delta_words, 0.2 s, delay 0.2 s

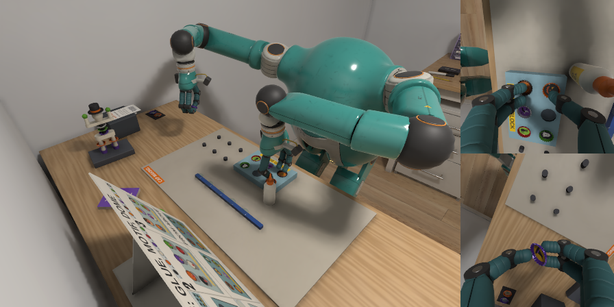R -158 439 875, 1 100 1, -29 1 -96, 12, tips 0 -16 129, 12 13 130, -12 14 130. L 106 503 593, 11 99 9, -74 14 -65, 34, tips 0 26 145, 12 -24 146, -12 -25 146. Base. Camera 557, -3 59 81, 100 5 0

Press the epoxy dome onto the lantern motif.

R right 0 close 1t500500500i500499500m500499500 L right 2 down 14 away 2 tipright 1 open 1t500500500i500499500m500500500
